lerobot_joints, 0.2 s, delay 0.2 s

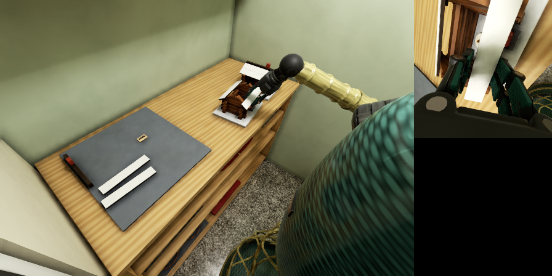R joints 143 123 48 142 -117 -85 116, 466 -518 118, 53 -3 -85, -85 5 -53, 41. Torso joints 655. Base. Camera 285 261 639, 33 -61 -73, -87 -50 3
{"j1.pos": 142.7, "j2.pos": 123.4, "j3.pos": 48.5, "j4.pos": 141.5, "j5.pos": -117.2, "j6.pos": -85.2, "j7.pos": 116.2, "grip.pos": 36, "t1.pos": 655.1, "forward.pos": 0.0, "left.pos": 0.0, "turn_left.pos": 0.0}

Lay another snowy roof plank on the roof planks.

{"j1.pos": 144.5, "j2.pos": 121.2, "j3.pos": 52.9, "j4.pos": 142.6, "j5.pos": -110.8, "j6.pos": -89.2, "j7.pos": 115.7, "grip.pos": 36, "t1.pos": 655.1, "forward.pos": 0.0, "left.pos": 0.0, "turn_left.pos": 0.0}
